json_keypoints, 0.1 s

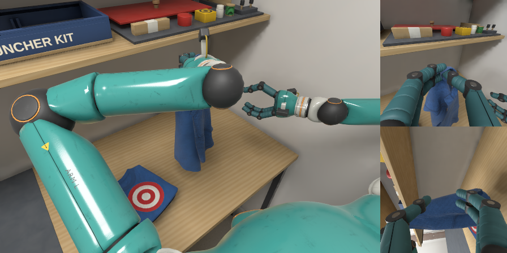R 498 -146 336, 75 64 -20, -5 -24 -97, 48, tips 0 -33 145, 12 32 147, -12 32 147. L 493 45 488, 96 -12 -24, -12 -99 0, 0, tips 0 4 146, 12 -3 146, -12 -6 147. Base. Camera -33 230 738, 72 -25 -65, -30 -95 3
{"right": {"points": [408.0, -222.1, 359.0, 499.4, -137.8, 368.4, 495.9, -154.0, 302.7], "thumb": [0.0, -33.0, 145.2], "index": [11.5, 32.0, 146.7], "middle": [-11.5, 31.7, 146.5]}, "left": {"points": [377.6, 58.8, 516.1, 492.1, 34.7, 487.6, 494.5, 54.6, 487.7], "thumb": [0.0, 4.5, 145.7], "index": [11.5, -2.5, 145.6], "middle": [-11.5, -5.9, 147.1]}, "base": [0.0, 0.0, 0.000]}

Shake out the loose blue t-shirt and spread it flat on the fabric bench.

{"right": {"points": [409.8, -224.7, 347.8, 493.6, -132.5, 355.3, 497.4, -155.9, 291.7], "thumb": [0.0, -32.8, 145.2], "index": [11.5, 32.2, 146.6], "middle": [-11.5, 31.6, 146.6]}, "left": {"points": [376.7, 58.1, 516.2, 491.2, 34.1, 487.7, 493.6, 53.9, 487.8], "thumb": [0.0, -27.6, 123.4], "index": [11.5, 19.2, 132.7], "middle": [-11.5, 19.2, 132.9]}, "base": [-0.1, -0.1, 0.000]}
